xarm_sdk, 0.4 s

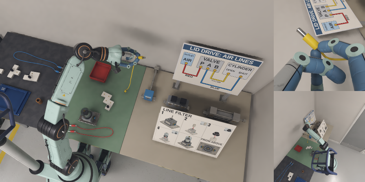R 490 -280 559, 37 -84 -41, 15 48 -86, 15, tips 0 28 101, 6 3 141, -12 0 144. Base. Camera -8 -423 1408, 37 11 -92, 27 -96 0
arm.set_servo_cartesian([490.3, -280.2, 559.1, -115.2, 17.6, -164.5])
arm.set_gripper_position(92)
arm.move_thumb(0.0, 28.5, 101.3)
arm.move_index(6.2, 2.7, 141.0)
arm.move_middle(-11.8, -0.2, 143.9)
base.move(0.0, 0.0, 0.0)

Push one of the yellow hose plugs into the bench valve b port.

arm.move_thumb(0.0, 28.4, 101.3)
arm.move_index(-10.4, -0.1, 130.8)
arm.move_middle(8.0, -3.5, 132.5)
base.move(0.1, 0.1, 0.0)
